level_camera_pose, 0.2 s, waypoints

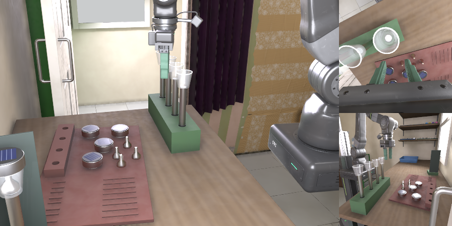R -9 285 972, 1 100 0, -5 0 -100, 41. Camera 527, 1 39 92, 100 -1 0
R498571493501600500495500400041

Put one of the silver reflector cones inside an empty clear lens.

R488580491500600500497500400025
